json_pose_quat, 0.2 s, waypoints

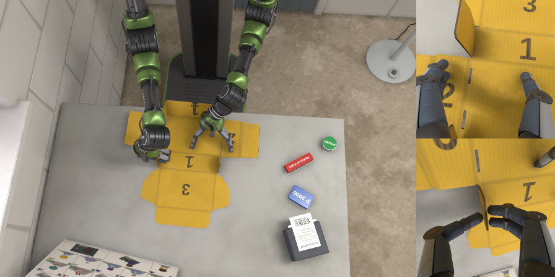R 616 -115 42, 4 21 -98, 2 98 22, 7, tips 0 -13 129, 12 11 130, -12 12 130. L 546 78 20, 56 5 -83, 2 -100 -4, 126, tips 0 74 145, 12 -72 146, -12 -72 146. Base. Camera 969 108 1435, -30 -3 -95, -8 100 -1
{"right": {"position": [0.616, -0.115, 0.042], "rotation": [0.021, 0.012, 0.994, 0.108], "gripper": 0.007, "thumb": [0.000, -0.013, 0.129], "index": [0.012, 0.011, 0.130], "middle": [-0.012, 0.012, 0.130]}, "left": {"position": [0.546, 0.078, 0.020], "rotation": [0.023, -0.956, -0.002, -0.294], "gripper": 0.126, "thumb": [0.000, 0.074, 0.145], "index": [0.012, -0.072, 0.146], "middle": [-0.012, -0.072, 0.146]}, "base": [0.000, 0.000, 0.000]}

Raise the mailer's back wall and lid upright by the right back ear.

{"right": {"position": [0.618, -0.116, 0.040], "rotation": [0.021, 0.012, 0.994, 0.103], "thumb": [0.000, -0.012, 0.129], "index": [0.012, 0.010, 0.130], "middle": [-0.012, 0.010, 0.131]}, "left": {"position": [0.544, 0.079, 0.001], "rotation": [0.027, -0.958, 0.000, -0.285], "gripper": 0.114, "thumb": [0.000, 0.059, 0.150], "middle": [-0.012, -0.042, 0.152]}}
